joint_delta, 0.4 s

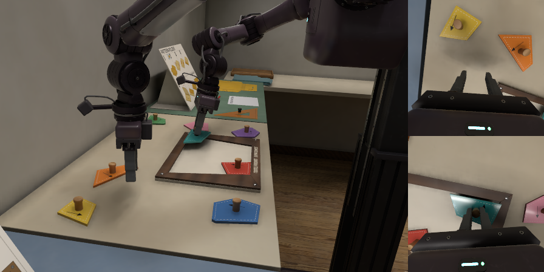R joints 61 36 -84 106 -76 -34 137, 426 -91 57, 19 5 -98, 28 -96 0, 17. L joints 90 44 -115 86 -65 2 149, 509 267 69, 0 0 -100, 28 -96 0, 44. Torso joints 804. Base. Camera 266 876 384, 13 -93 -33, -99 -16 5

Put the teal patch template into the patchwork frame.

R516501458492542507490483 L469441515262493576543500 B500500500
